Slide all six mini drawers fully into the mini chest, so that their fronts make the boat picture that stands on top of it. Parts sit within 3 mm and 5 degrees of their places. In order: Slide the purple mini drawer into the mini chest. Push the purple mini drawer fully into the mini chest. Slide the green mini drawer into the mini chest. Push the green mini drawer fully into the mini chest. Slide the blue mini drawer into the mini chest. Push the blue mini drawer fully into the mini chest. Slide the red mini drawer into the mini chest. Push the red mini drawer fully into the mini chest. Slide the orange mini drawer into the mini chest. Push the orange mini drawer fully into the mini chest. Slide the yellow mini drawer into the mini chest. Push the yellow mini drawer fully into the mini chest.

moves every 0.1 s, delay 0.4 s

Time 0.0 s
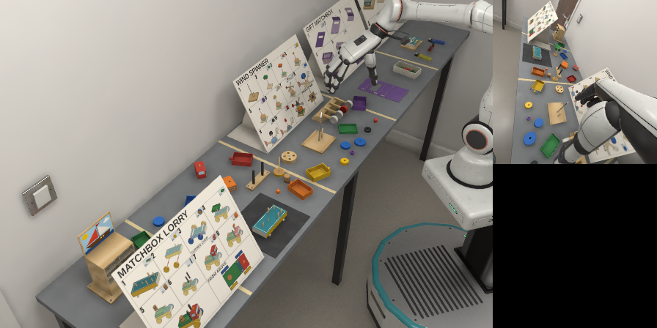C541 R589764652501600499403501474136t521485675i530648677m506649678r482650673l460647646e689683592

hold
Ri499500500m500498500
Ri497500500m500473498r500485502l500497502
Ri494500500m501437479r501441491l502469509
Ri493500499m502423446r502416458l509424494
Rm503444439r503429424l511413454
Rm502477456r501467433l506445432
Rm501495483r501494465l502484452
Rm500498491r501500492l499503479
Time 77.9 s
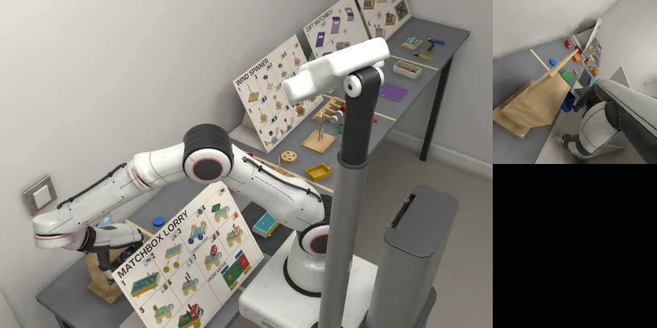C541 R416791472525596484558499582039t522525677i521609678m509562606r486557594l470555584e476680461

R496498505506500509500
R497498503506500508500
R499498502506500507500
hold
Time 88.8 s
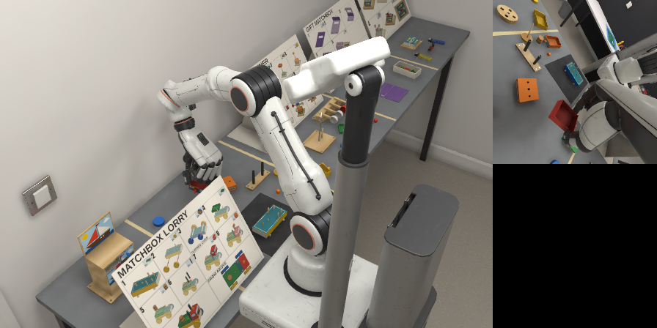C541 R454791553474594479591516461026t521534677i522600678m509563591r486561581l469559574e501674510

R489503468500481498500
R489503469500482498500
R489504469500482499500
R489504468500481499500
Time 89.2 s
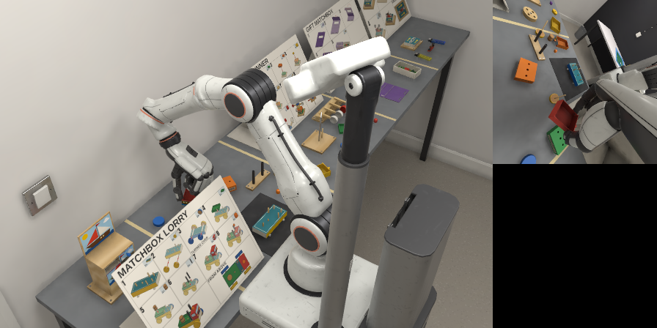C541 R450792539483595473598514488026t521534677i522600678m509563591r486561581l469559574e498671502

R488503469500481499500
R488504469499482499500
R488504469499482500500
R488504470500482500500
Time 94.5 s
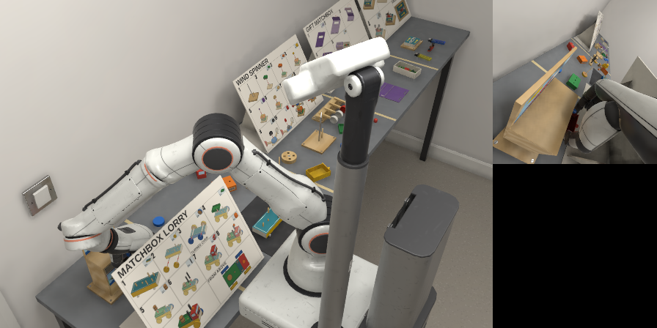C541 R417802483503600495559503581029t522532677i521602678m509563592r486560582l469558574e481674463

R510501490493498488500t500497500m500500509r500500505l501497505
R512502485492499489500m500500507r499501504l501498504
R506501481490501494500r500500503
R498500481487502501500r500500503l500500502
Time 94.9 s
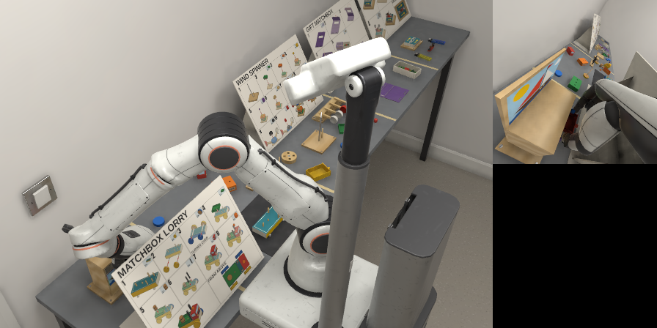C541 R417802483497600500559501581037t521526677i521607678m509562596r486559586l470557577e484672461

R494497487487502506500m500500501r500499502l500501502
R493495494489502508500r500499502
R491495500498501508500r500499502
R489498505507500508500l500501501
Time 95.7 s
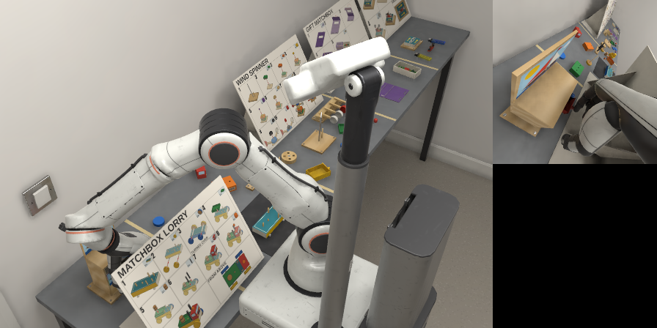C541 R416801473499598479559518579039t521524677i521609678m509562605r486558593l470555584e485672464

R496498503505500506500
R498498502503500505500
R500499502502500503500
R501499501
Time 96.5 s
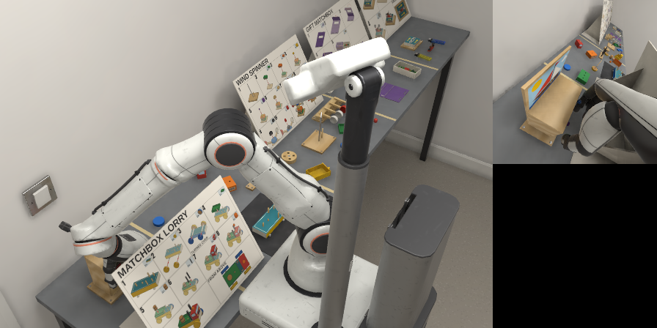C541 R409801477482598493556516581039t521524677i521608678m509562605r486558594l470556585e487670461

R512498501496494495500
R515498505495493495500
R517497512495491495500
R518497519496489495500
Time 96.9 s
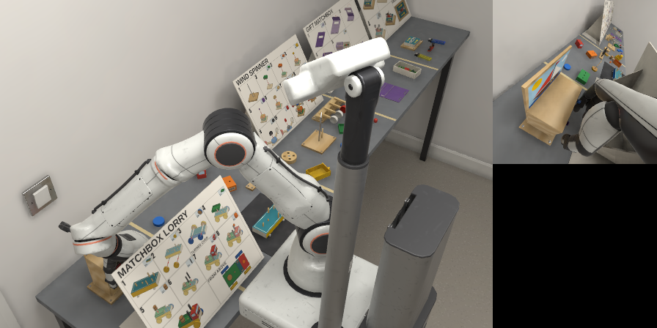C541 R410801477485598491555516582039t521524677i521608678m509562605r486558594l470556585e487670461

R518497524497486495500
R519497529498483496500
R519496533500483498500
R520495535502482500500
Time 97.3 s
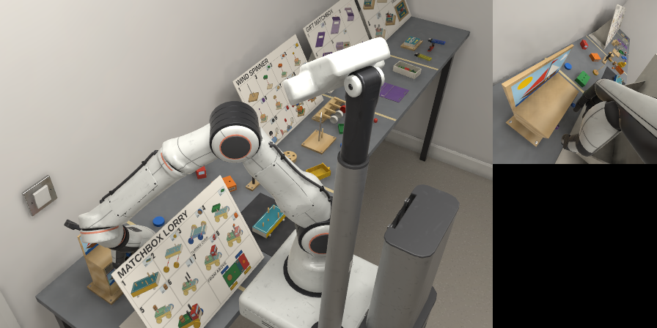C541 R417800480494598483546518587039t521524677i522608678m509562605r486558594l470556585e490668464

R518495536503482501500
R517495537504483501500
R516495538504483502500
R515495538505482503500
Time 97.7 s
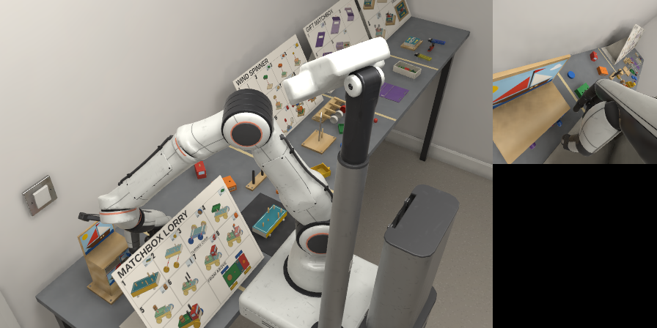C541 R424799493504598480523519596039t521524677i522608678m509562605r486558594l470556585e497664469

R515495536505483503500
R515495535505483503500
R515494535505483503500
R515493534505483503500
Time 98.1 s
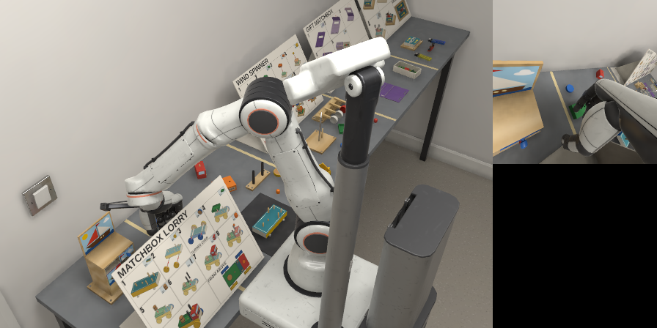C541 R431798510506599485496515599039t521524677i522608678m509562605r486558594l470556585e507659473

R516492534506483503500
R517492533506483503500
R518492531505483503500
R519491530505483502500
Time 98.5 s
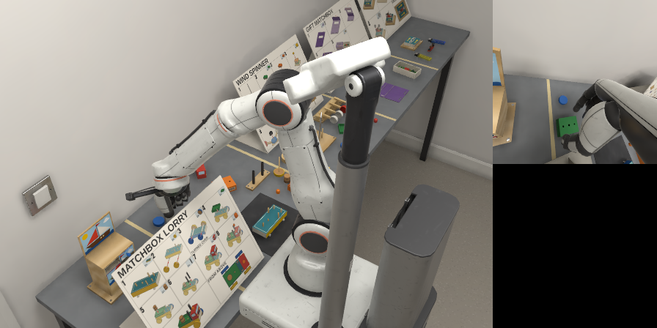C541 R436796526506599492469510594039t521524677i522608678m509562605r486558594l470556585e516656475

R521491529505483502500
R523492526505483502500
R525492525505483502500
R526493522504483501500
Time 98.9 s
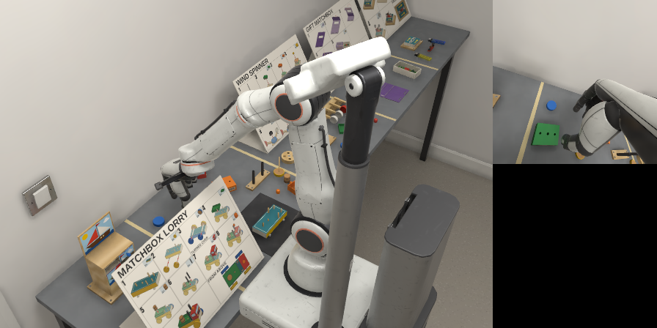C541 R443793540503600499444502583039t521524677i522608678m509562605r486558594l470556585e524655476

R528496520504483500500
R530500519503483500500
R530503518503483500500
R532506518503482499500
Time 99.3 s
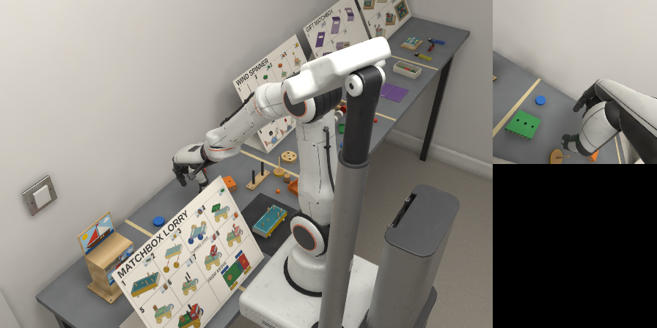C541 R452791552500600506424496565039t521524677i522608678m509562605r486558594l470556585e529654477

R533507516503483498500
R533507516502483498500
R534507516502482498500
R536508515502482498500
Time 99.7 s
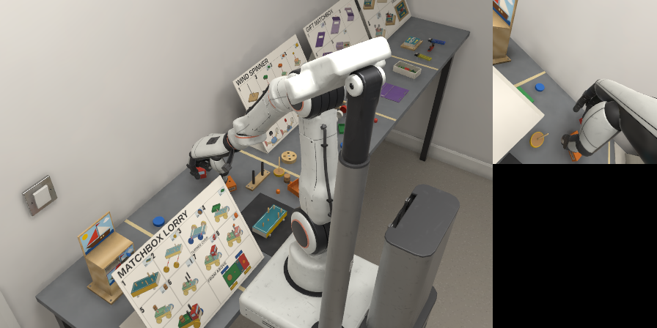C541 R465791561497599511409493541039t521524677i522608678m509562605r486558594l470556585e532654481

R536507514502483498500
R536507513501483498500
R537507513501483498500
R538506513502483497500
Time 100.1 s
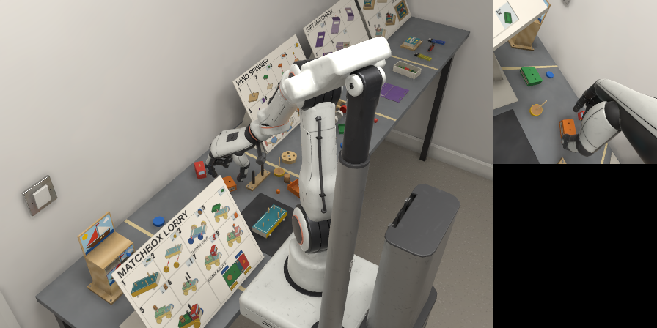C541 R479794568495599514401493514039t521524677i522608678m509562605r486558594l470556585e533656490

R539506512502482497500
R539505511501482498500
R540505512501482498500
R537505511501484498500
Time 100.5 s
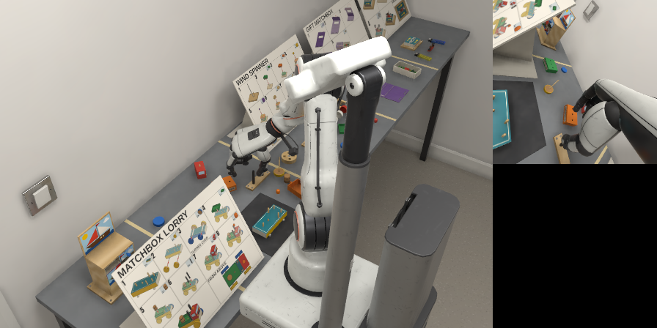C541 R495797575492598516401494487039t521524677i522608678m509562605r486558594l470556585e536660501

R535505510502484498500
R532504509502485498500
R528503508501488497500
R524502507501490498500
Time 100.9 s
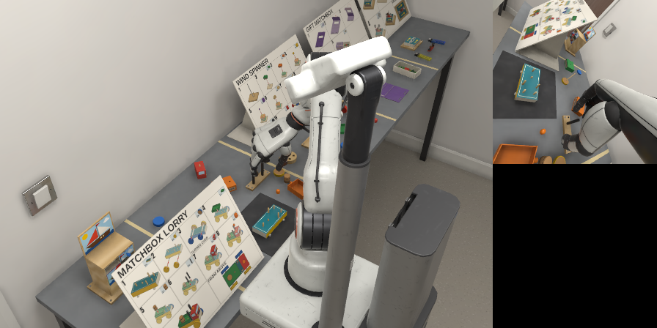C541 R512799580489598516409496460039t521524677i522608678m509562605r486558594l470556585e542665511

R518502506501491498500
R514501505500493498500
R510501503500495499500
R507500502501497499500
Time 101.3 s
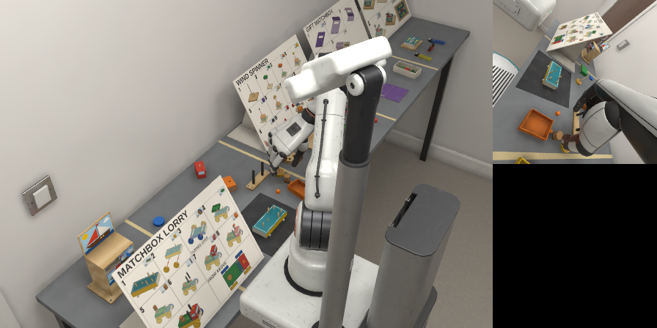C541 R526800584486598516419498441039t521524677i522608678m509562605r486558594l470556585e547670519

R503500500
hold
hold
R499499500
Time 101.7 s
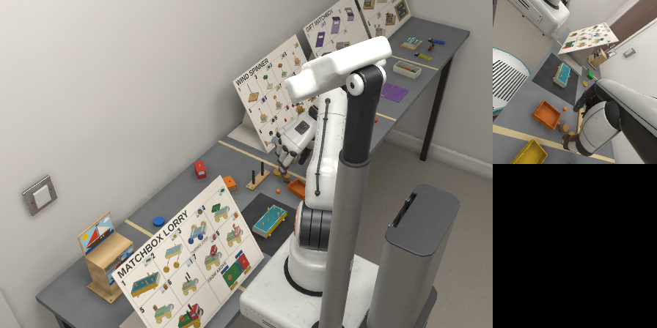C541 R532801586485598515425499433039t521524677i522608678m509562605r486558594l470556585e549673523

hold
hold
hold
hold
R499499498
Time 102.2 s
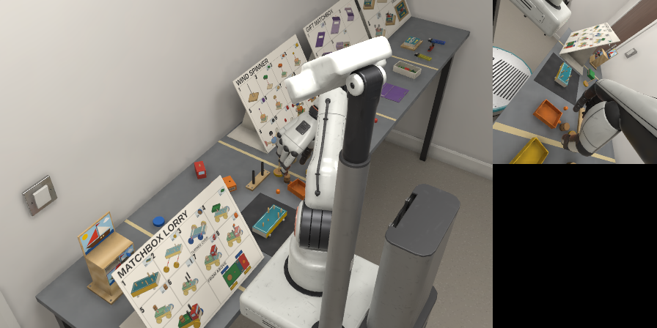C541 R532801587486598515426500433039t521524677i522608678m509562605r486558594l470556585e549673523

R498500498
R499500498500499500500
hold
R500499499500500500500
hold
R500501497
R502507492
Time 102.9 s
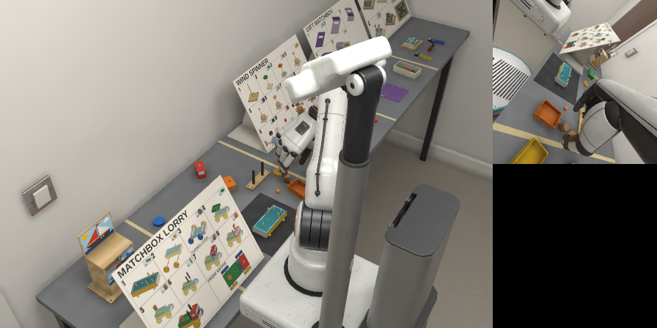C541 R532801586486598515426500433039t521524677i522608678m509562605r486558594l470556585e549673523

R504514488
R504520486
R504522488
R502519493
R501516497t500502500i500499500
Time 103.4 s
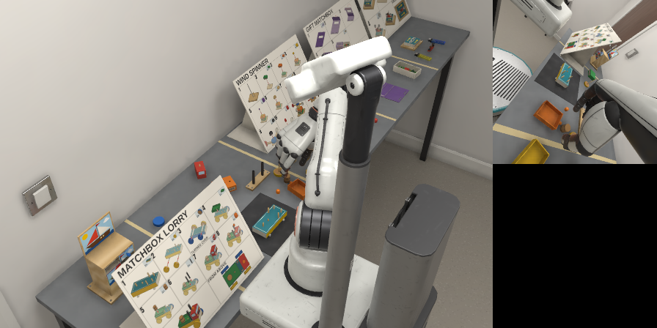C541 R532803585486598515426500433039t521524677i522608678m509562605r486558594l470556585e549673523

R500513499t500506499i500495499m500500498r500500498l501500498
R500508499t500502500i500499500m500500501r500499500l501500500
R499503499i500499500
Rr500500501l500500501
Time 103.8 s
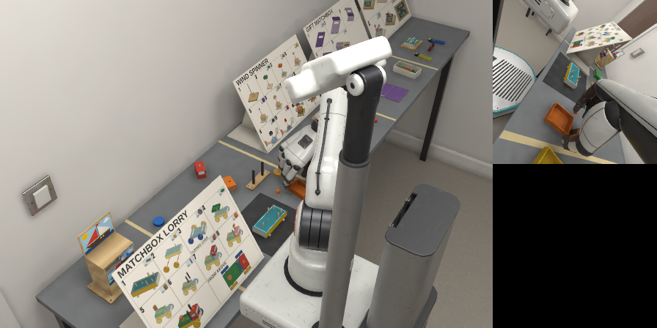C541 R534812581486598515426500433039t521524677i522608678m509562605r486558594l470556585e551676525

hold
R500499499t500505500i500496500
Rt500506500i500495500
hold
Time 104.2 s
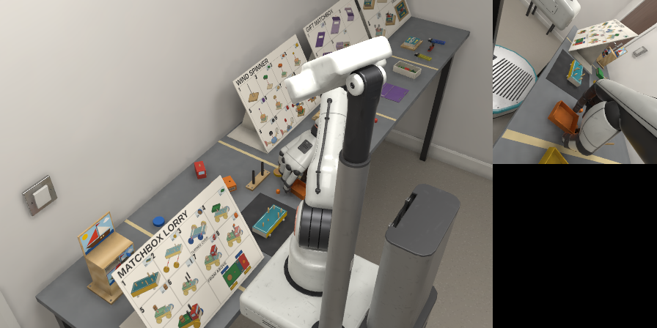C541 R534816581486598515426500433035t521527677i522606678m509562605r486557593l470555584e551678527

Rt500504500i500495500
Rt500503499m500500498r500500499l500500499
Rt500506499i500493499m500499495r500500496l501500496
hold
